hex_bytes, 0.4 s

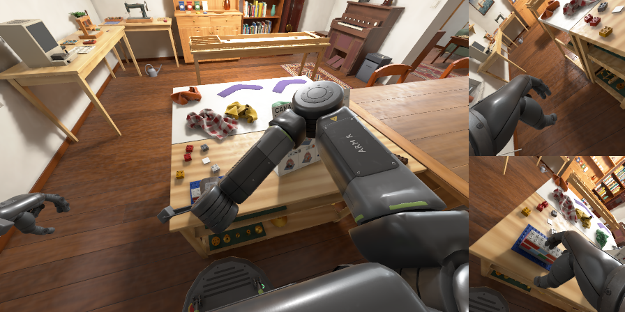R -72 489 229, 0 100 4, -23 -3 97, 75, tips 15 3 124, 24 93 125, 7 93 127, -10 41 66, -22 39 60. L -496 454 156, 0 100 0, 14 0 -99, 42, tips 15 -18 124, 24 -75 125, 7 -75 126, -10 -41 66, -21 -39 60. Base. Head -13 46. Camera 586, 1 75 66, 100 -1 0

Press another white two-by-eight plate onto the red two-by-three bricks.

7FD7FE7988008008003A78008008008027F28007FD7DD7F88008008008008008008018018058008008008FE800800800800800800800800800800800800800800800800800800800800
